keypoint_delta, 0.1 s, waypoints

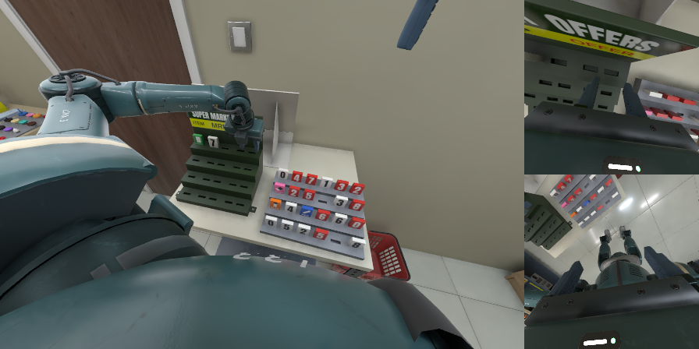R 158 19 126, 0 100 0, 80 0 -60, 110. L -44 382 490, 8 94 32, 97 0 -25, 43. Base. Head 37 47. Camera 559, 0 73 68, 100 0 0

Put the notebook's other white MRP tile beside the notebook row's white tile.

R500500500 L568515475499501500499501497 B500500500 E499499
